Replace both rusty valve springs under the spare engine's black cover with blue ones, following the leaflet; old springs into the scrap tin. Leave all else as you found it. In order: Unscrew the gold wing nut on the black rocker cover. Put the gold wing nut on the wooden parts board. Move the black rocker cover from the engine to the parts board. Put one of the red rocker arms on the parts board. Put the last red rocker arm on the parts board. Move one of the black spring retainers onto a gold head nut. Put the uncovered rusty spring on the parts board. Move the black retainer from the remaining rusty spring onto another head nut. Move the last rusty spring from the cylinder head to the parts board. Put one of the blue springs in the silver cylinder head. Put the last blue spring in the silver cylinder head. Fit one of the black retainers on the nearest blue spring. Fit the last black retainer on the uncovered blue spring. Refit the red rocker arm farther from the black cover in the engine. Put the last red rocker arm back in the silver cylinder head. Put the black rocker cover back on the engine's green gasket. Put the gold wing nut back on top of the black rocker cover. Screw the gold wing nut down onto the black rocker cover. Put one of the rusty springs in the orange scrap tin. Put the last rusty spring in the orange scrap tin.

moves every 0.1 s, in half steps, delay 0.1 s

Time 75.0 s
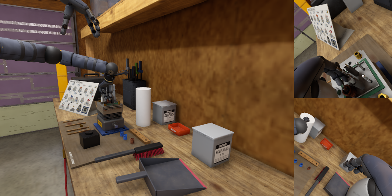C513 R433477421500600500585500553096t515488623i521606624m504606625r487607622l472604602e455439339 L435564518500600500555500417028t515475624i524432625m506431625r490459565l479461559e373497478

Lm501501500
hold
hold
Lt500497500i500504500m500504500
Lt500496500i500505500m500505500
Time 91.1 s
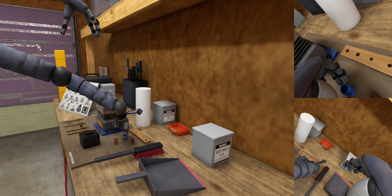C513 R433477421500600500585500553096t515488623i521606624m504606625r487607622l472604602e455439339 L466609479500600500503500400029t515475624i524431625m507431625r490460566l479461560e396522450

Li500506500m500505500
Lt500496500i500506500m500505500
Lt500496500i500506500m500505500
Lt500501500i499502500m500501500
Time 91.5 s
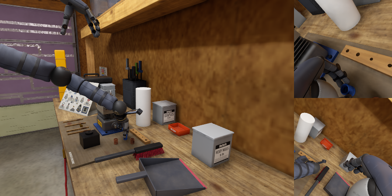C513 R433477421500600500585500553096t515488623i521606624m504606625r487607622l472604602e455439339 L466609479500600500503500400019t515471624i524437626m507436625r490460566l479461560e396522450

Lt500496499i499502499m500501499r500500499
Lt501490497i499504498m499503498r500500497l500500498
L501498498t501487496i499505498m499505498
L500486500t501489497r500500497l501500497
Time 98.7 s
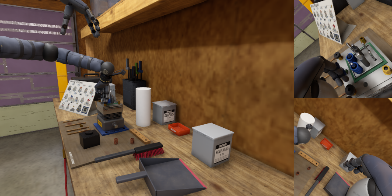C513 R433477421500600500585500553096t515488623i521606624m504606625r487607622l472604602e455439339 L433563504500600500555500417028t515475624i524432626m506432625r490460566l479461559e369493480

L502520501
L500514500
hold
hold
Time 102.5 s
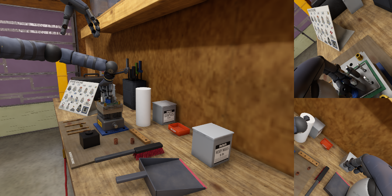C513 R433477421500600500585500553096t515488623i521606624m504606625r487607622l472604602e455439339 L435562519500600500555500417014t516468624i524440625m506438625r490457556l478459551e373494478

hold
L499506498t500485495i499507498
L501510498
L500508500
hold
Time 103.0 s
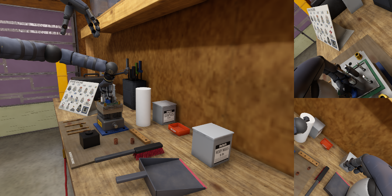C513 R433477421500600500585500553096t515488623i521606624m504606625r487607622l472604602e455439339 L435563518500600500555500417014t515468624i524440625m506438625r490457556l478459551e373495478

hold
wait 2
L498502501
hold
L498502501
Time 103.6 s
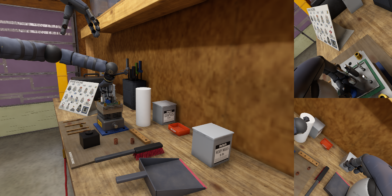C513 R433477421500600500585500553096t515488623i521606624m504606625r487607622l472604602e455439339 L435563519500600500555500417014t515468624i524441625m506438625r490457556l478459551e373495478

hold
hold
Lt501493498i499503499m500503499
L498500501t500499500i500500501m500500501
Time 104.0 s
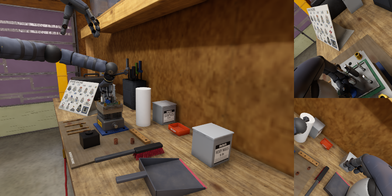C513 R433477421500600500585500553096t515488623i521606624m504606625r487607622l472604602e455439339 L435563519500600500555500417014t515468624i524441625m506438625r490457556l478459551e373495478

L498498501t500501500i500498500m500498500
L500496500t500502500i500497500m500497500
L500486500t500503499i500496499m500496499
L503476497t500504500i500493500m500494500r500501502l500501501
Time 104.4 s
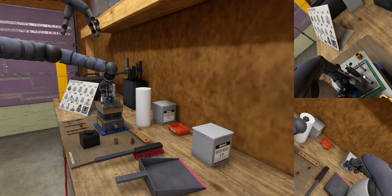C513 R433477421500600500585500553096t515488623i521606624m504606625r487607622l472604602e455439339 L435563519500600500555500417019t515471624i524438626m506436625r490457556l478459551e373495478

L512480480t500504500m500496500r500503503l501503503
L522490467t500502500m500498500r500502506l500502505
L518502474i499499500r500501504l500501503
L507510489l500500502
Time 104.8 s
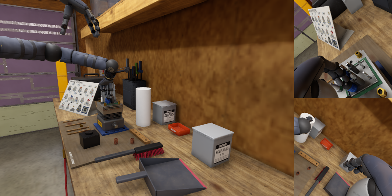C513 R433477421500600500585500553096t515488623i521606624m504606625r487607622l472604602e455439339 L437560514500600500555500417028t515475624i524432626m506431625r490460561l478461555e374494478

L500514500r500500502l501500502
L498520499
L498526499r500500502l500500502
L500530500498500501500r500500502l500500502
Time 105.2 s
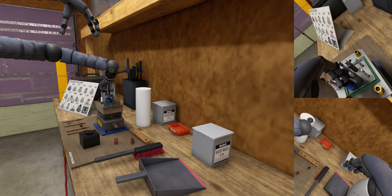C513 R433477420500600500585500553096t515488623i521606624m504606625r487607622l472604602e455439339 L438560514501600501555501417028t515475624i524432625m506432625r491460563l479461557e375494477

L501530498m501499501
L501526498r500500502
L500512500l500500501
L499498504m500499502e495488503
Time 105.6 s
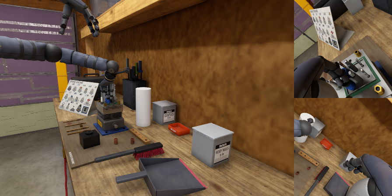C513 R433477420500600500585500553096t515488623i521606624m504606625r487607622l472604602e455439339 L438560514500600502556502417027t515475624i524432625m507432625r491460566l479461559e375495477

L489496518
L479498530
L482506522
L492512508m500499500
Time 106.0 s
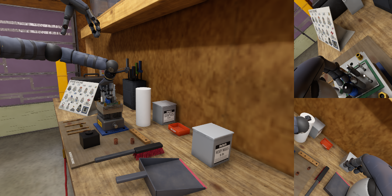C513 R433477421500600500585500553096t515488623i521606624m504606625r487607622l472604602e455439339 L435560518500600500555500417028t515475624i524432625m507432626r491460566l478461560e373493478

L500516500m500500499
L502516499
L502510499
hold
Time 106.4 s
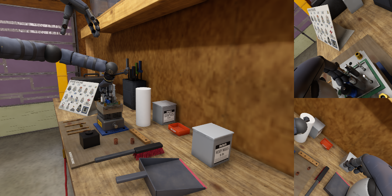C513 R433477421500600500585500553096t515488623i521606624m504606625r487607622l472604602e455439339 L435563518500600500555500417027t515475624i523432625m506432625r491460566l478461560e373495478

hold
hold
Lt500497500i500504500m500504500
Lt500496500i500505500m500505500
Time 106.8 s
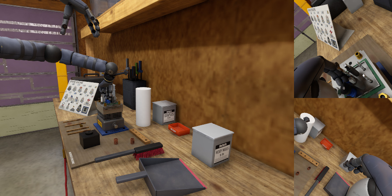C513 R433477421500600500585500553096t515488623i521606624m504606625r487607622l472604602e455439339 L435563518500600500555500417027t515474624i523433625m506432625r491460566l478461560e373495478

Li500505500m500505500
Lt500497500i500505500m500505500
Lt500497501i500501500m500501500
Li500499500
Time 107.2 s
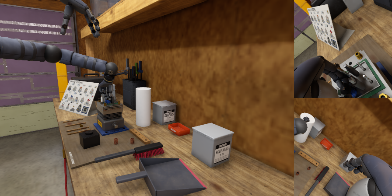C513 R433477421500600500585500553096t515488623i521606624m504606625r487607622l472604602e455439339 L435563518500600500555500417018t515470624i524438626m506437626r491460566l478461560e373495478

Lt500499499i500503499m500502499
Lt500493497i499507498m500506498r500500498l500500498
Lt501488496i499510497m500509497r500500497l501500497
Lt501487496
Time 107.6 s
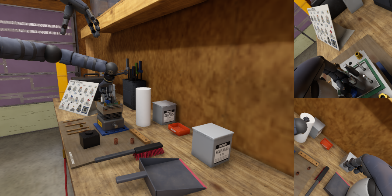C513 R433477421500600500585500553096t515488623i521606624m504606625r487607622l472604602e455439339 L435563518500600500555500417015t515469624i524439625m506438625r491460565l478461559e373495478

Lt501486496m499508497r500500497l501499497
L501496498r500500497
L500494500l500500498
L500492500t501487496i498508498m500507497r499500497l500500498
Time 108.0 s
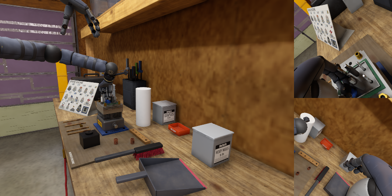C513 R433477421500600500585500553096t515488623i521606624m504606625r487607622l472604602e455439339 L435563518500600500555500417014t515468624i524440625m506440625r491460561l479460555e373495478

L500490500
Lr500499497l500499498
hold
hold
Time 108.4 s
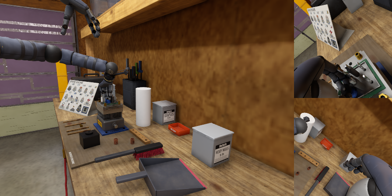C513 R433477421500600500585500553096t515488623i521606624m504606625r487607622l472604602e455439339 L435563518500600500555500417014t515468624i524440626m506440625r490459558l479460553e373495478

L501492498r499499499l500499499
hold
Lt500493498i499504499m500503499r500500499
L501490498t500501500i500501500m500501500r501501500l500501501
Lt500502500i500499500m500499500
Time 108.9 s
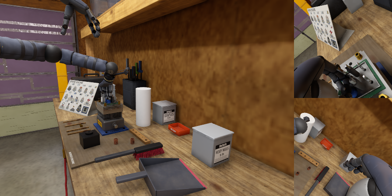C513 R433477421500600500585500553096t515488623i521606624m504606625r487607622l472604602e455439339 L435563518500600500555500417014t515469624i524440626m506439625r490458557l478459552e373495478

L499492498t500502500i500497500m500498500
L499490498t500503500i500496500m500497499
L501482498t500504500i500493499m500494499r500500502l501500502
L498474501500504500500m500495500r500500504l501501504
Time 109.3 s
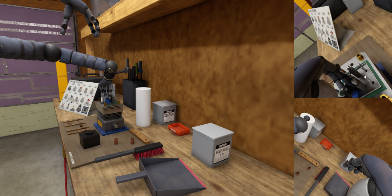C513 R433477421500600500585500553096t515488623i521606624m504606625r487607622l472604602e455439339 L435561518500600500555500417020t515471624i524437626m506437625r491459557l478460553e372494478

L493472504500512500500i500497500r500501504l500500503
L483470510500520500500r499500505l500500503
L473470515500526500500r499500504l500500503
L461474522500532500500r499499503l500500502e433476525
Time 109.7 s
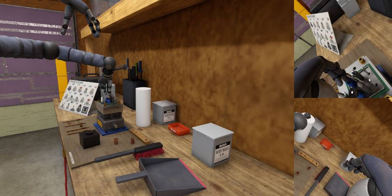C513 R433477421500600500585500553096t515488623i521606624m504606625r487607622l472604602e455439339 L434555519500600500548500412028t515474624i524431625m506432625r491460562l478460556e368491481

L453484527500534500500r500500502l500500502e421482522
L449498527500534500500e422490518
L451512528500534500500
L458522526500532500500l501501500
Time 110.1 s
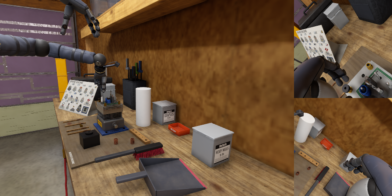C513 R433477421500600500585500553096t515488623i521606624m504606625r487607622l472604602e455439339 L424551525500600501526501403028t515474624i524432626m506432625r490460565l478460559e352487485

L468536518500530500500
L480542511500524500500
L492538506500514500500
L498528501500506500500
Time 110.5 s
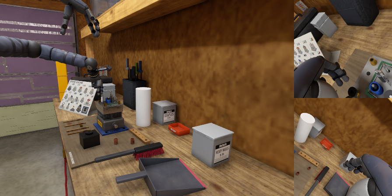C513 R433477421500600500585500553096t515488623i521606624m504606625r487607622l472604602e455439339 L417559529500600501503501400028t515474624i524432626m506432625r490460566l479461559e341490487

hold
hold
hold
hold
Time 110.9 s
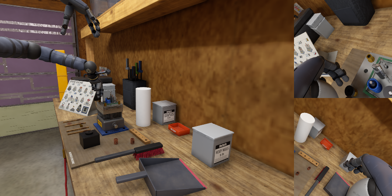C513 R433477421500600500585500553096t515488623i521606624m504606625r487607622l472604602e455439339 L417562529500600501501501400028t515474624i524432626m506432625r490460566l479461559e341491487

hold
hold
hold
L501498498
hold
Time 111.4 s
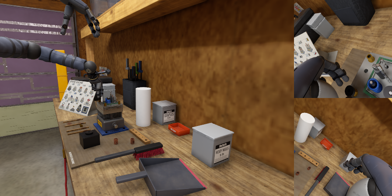C513 R433477421500600500585500553096t515488623i521606624m504606625r487607622l472604602e455439339 L417562529500600501501501400028t515474624i524432626m506432625r490460566l479461559e341491487

hold
hold
L501510498
L501520498498500499500
L501524498
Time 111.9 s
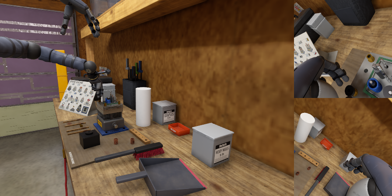C513 R433477421500600500585500553096t515488623i521606624m504606625r487607622l472604602e455439339 L417562529500600501501501400028t515474624i524432626m506432625r490460566l479461559e341491487

L500520500
L500512500
hold
hold
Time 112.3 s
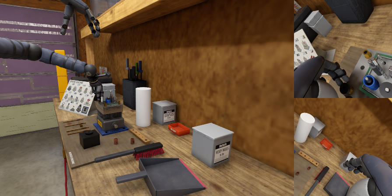C513 R433477421500600500585500553096t515488623i521606624m504606625r487607622l472604602e455439339 L417567529500600500501500400028t515474624i524432626m506432625r490460566l479461559e342493487

Lt500497500i500505500m501504500
Lt500496500i500506500m501505500
Li500506500m500505500
Lt500497501i500506500m500505500
Lt500497501i500506500m500505500
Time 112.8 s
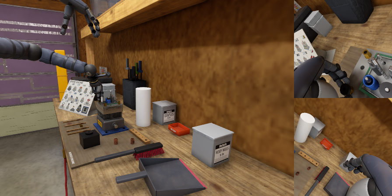C513 R433477421500600500585500553096t515488623i521606624m504606625r487607622l472604602e455439339 L417567529500600500501500400019t515471624i524437626m507437625r490460566l479461559e342493487

Lt500501500i499507500m500503500
Lt500495499i499503499m500502499
Lt501488497i499504498m499504498r500499498l500499498
Lt501483495i499505497m499506497r500500497l501500497
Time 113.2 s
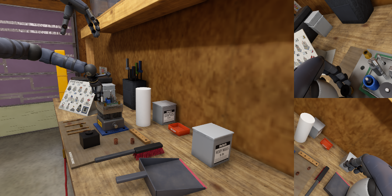C513 R433477421500600500585500553096t515488623i521606624m504606625r487607622l472604602e455439339 L417566529500600500501500400016t515472625i524442626m507439626r490460566l479461559e342493487

Lt501488496i499505498m500505498r500500497l501500497
L500498500t501488497i498507498m500507498r500500497l501500497
L500484500t501488497i498508498m500507497r500500497
L502470499r500500497l500500498
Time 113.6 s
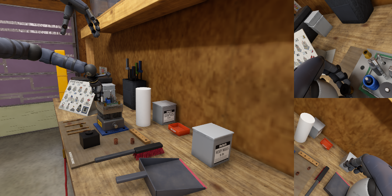C513 R433477421500600500585500553096t515488623i521606624m504606625r487607622l472604602e455439339 L417566529500600500501500400014t515469624i524441626m506439626r490460562l479461556e342493487

L509460496t501486496r500500497l500500498e504480501
L521458493l500500498
L543460487r500499498l500499498
L559470483
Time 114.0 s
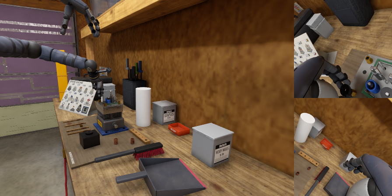C513 R433477421500600500585500553096t515488623i521606624m504606625r487607622l472604602e455439339 L419559528500600500501500400014t515470625i524441626m506440625r490460559l479461553e342489487

L556488484t502485495i499508497m500507497r499499499
L540506490r499499499l500499499
L520522495t502485495
L505526497t502484495r500499499l500499499
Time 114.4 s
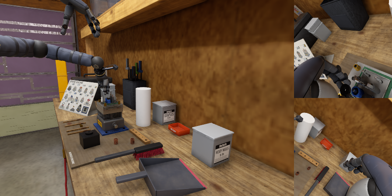C513 R434477421500600500585500553096t515488623i521606624m504606625r487607622l472604602e455439339 L430556525500600500501500400013t515469624i525442626m506440625r490459557l479459552e352489486

L496516501
L498506499m500508497r500498499
Li498508497
Lt502483495
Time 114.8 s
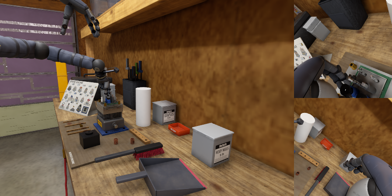C513 R433477421500600500585500553096t515488623i521606624m504606625r487607622l472604602e455439339 L430560525500600500501500400013t515469624i525442626m506440625r490458556l478458551e353491485

Li497509497
hold
hold
L499502502
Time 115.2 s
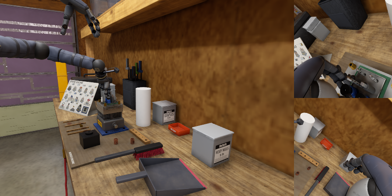C513 R433477421500600500585500553096t515488623i521606624m504606625r487607622l472604602e455439339 L431560525500600500501500400014t515469624i524441626m507440626r490457556l478458551e353491485

L499504504
L501506504
L501506502
L500506500
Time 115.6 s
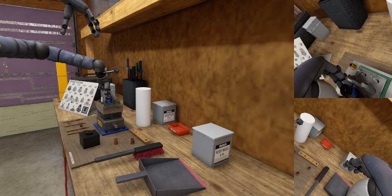C513 R433477421500600500585500553096t515488623i521606624m504606625r487607622l472604602e455439339 L431561526500600500501500400014t515469624i524441626m507440626r490457556l478458551e354492485

hold
hold
hold
L500506500
L500512500
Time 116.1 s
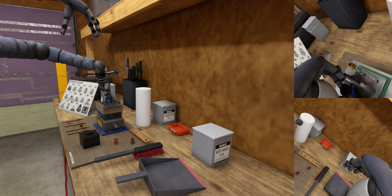C513 R433477421500600500585500553096t515488623i521606624m504606625r487607622l472604602e455439339 L430562526500600500501500400014t515469624i524441626m507440626r490457556l478458551e354492485

hold
hold
hold
Lt501491498i499505499m499504498
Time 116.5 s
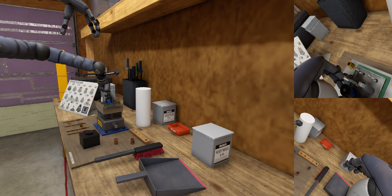C513 R433477421500600500585500553096t515488623i521606624m504606625r487607622l472604602e455439339 L431563526500600500501500400014t515469624i524441626m507440626r490457556l478458551e354493485

L500498500t500499500i500501500m500501500
L500496500t500501500i500499500m500498500
L500494500t500502500i500497500m501497500
L501486498t500503500i500496500m500496500
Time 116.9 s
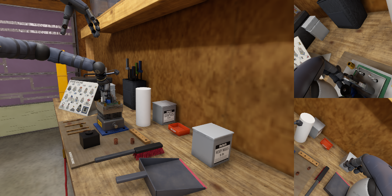C513 R433477421500600500585500553096t515488623i521606624m504606625r487607622l472604602e455439339 L431563526500600500501500400017t515471625i524441626m507439626r490457556l478458551e354492485

L499478496t500506499i500490499m500493499r500501502l500501501e498484501
L499482487t500504499i500493499r500504504l501503503
L500490479t500501500m500497500r500501505l501502505
L501496473r500501503
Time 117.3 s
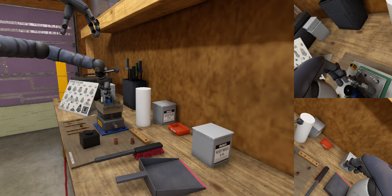C513 R433477421500600500585500553096t515488623i521606624m504606625r487607622l472604602e455439339 L430559524500600500501500400030t515476624i524432625m507431625r490459559l479461553e353490485

L503498474r500500502l500500502
L502506484r500500502l500500502
L500512494r500500502
L498514499r500500502l500500502
